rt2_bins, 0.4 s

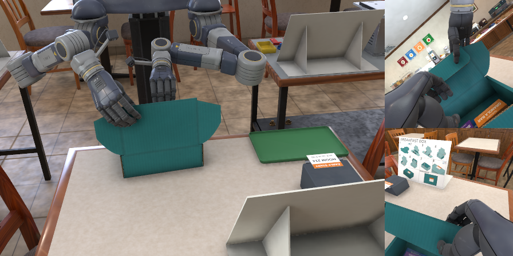R 592 -49 951, -14 56 -82, 99 15 -6, 30, tips 18 23 123, 20 66 125, 4 69 124, -12 69 121, -27 70 109. L 472 14 898, 56 -2 -83, -83 2 -56, 36, tips 15 -21 124, 21 -72 125, 4 -72 125, -13 -72 122, -27 -74 109. Base. Camera 1527 30 1428, -86 7 -50, 10 99 -4

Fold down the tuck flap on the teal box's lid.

0 128 128 128 128 128 128 179 128 128 128 128 128 128 128 128 128 128 128 128 128 128 128 122 117 112 130 184 128 158 128 128 128 128 128 128 128 128 128 128 128 128 128 128 128 128 128 128
